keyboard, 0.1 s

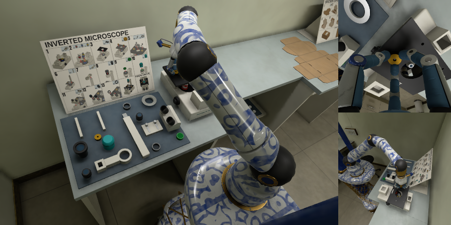R 114 604 717, 0 100 0, 73 0 68, 20, tips 0 -18 145, 16 8 145, -16 9 145. Base. Camera 754, 11 78 62, 99 -14 0

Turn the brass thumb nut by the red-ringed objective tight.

> d1 e13 x15
